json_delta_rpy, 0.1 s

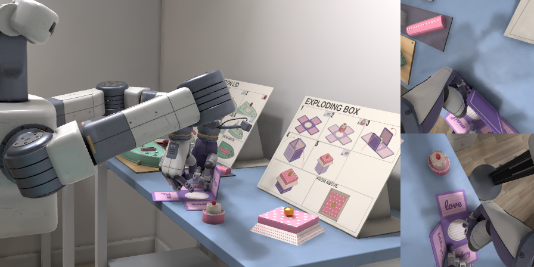R 501 42 31, 54 24 -81, -73 -34 -59, 0, tips 21 44 80, 17 50 125, 6 44 74, -10 40 66, -22 39 59. L 564 85 10, -39 -50 -77, -32 -71 62, 0, tips 21 -44 81, 18 -42 122, 6 -44 74, -10 -40 66, -22 -38 59. Base. Camera -92 -1220 434, 43 88 -18, 90 -43 4

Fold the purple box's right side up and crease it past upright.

{"right": {"position": {"x": -2.9, "y": -21.5, "z": 2.0}, "rotation": {"roll": -0.7, "pitch": 0.8, "yaw": 2.1}}, "left": {"index": {"index_x": 0.0, "index_y": -2.5, "index_z": 1.1}}}
